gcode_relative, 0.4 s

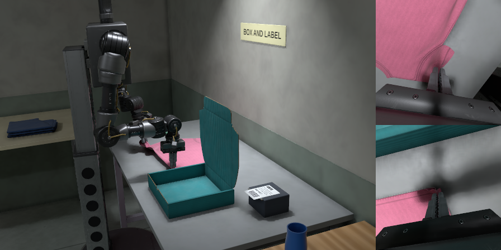R 291 -213 34, -4 -1 -100, -99 -15 4, 4. L 187 80 70, 16 -18 -97, -88 -46 -6, 5. Base. Camera 22 -1913 781, 19 93 -30, 98 -22 -4

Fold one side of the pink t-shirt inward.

T1 G91 G1 X8.4 Y1.3 Z6.9 A-0.1 B1.1 C0.0 S0.0
T2 G91 G1 X24.5 Y3.0 Z20.3 A-3.0 B-2.8 C-6.1 S6.0
